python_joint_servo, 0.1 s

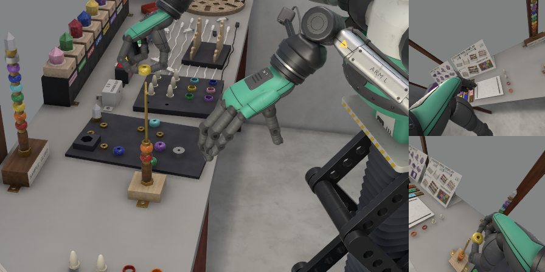R joints 78 58 -65 114 65 -68 65, 524 -142 1095, 2 34 -94, 100 -6 1, 11, tips 17 29 106, 18 64 108, 7 45 62, -10 42 56, -22 42 51. L joints 88 74 -58 127 76 -89 49, 432 250 1174, 0 0 -100, -100 0 0, 96, tips 15 12 123, 21 -106 124, 4 -106 125, -13 -107 122, -28 -104 102. Torso joints 311. Base. Camera 712 1075 1751, -21 -81 -55, -97 23 4
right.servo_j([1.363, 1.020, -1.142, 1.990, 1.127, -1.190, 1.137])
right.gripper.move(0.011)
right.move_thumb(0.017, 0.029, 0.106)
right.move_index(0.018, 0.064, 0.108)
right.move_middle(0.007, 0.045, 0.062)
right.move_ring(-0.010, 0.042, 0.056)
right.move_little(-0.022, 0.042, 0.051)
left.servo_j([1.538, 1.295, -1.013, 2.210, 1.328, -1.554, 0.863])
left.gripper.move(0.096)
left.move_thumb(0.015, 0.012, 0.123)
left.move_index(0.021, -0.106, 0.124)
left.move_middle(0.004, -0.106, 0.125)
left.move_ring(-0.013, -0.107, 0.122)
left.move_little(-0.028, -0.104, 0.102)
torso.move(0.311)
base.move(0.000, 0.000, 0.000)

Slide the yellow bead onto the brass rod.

right.servo_j([1.365, 1.007, -1.143, 1.987, 1.121, -1.197, 1.146])
right.gripper.move(0.000)
right.move_thumb(0.017, 0.033, 0.104)
right.move_index(0.019, 0.057, 0.104)
right.move_middle(0.007, 0.046, 0.062)
right.move_ring(-0.010, 0.042, 0.057)
right.move_little(-0.022, 0.042, 0.050)
